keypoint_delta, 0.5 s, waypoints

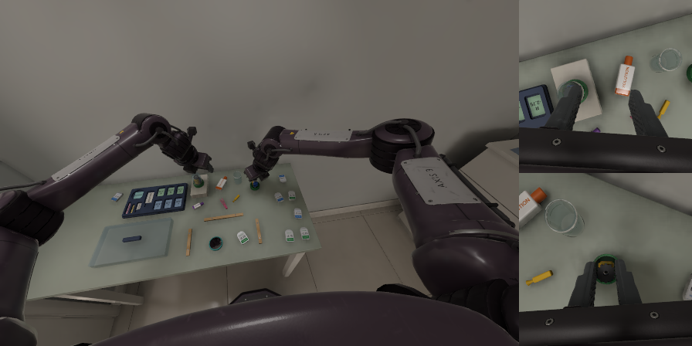R -22 596 476, -22 92 31, 81 0 59, 21. L -224 521 459, 8 92 38, 98 0 -20, 54. Base. Head -9 50. Camera 667, 0 77 64, 100 0 0

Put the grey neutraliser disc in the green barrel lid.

R500514500517500512483500488 L500500501501500499501500500 B500500500
